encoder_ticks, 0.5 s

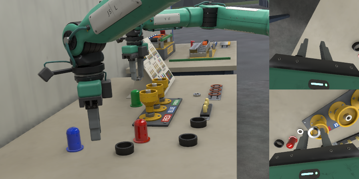R joints 99 34 -94 83 -82 91 -110, 673 -193 185, 0 1 -100, -37 -93 -1, 35. L joints -43 134 29 94 121 -67 46, 603 406 181, 0 0 -100, 36 -93 0, 34. Torso joints 589. Base. Camera 297 1076 442, 29 -93 -23, -96 -28 -8
3175,2437,976,2990,1109,3088,796,35,1558,3570,2373,3120,3424,1281,2567,34,589,0,0,2048

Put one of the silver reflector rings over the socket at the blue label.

3173,2595,957,3082,1096,3079,729,32,1556,3571,2373,3119,3424,1282,2566,34,590,0,0,2048
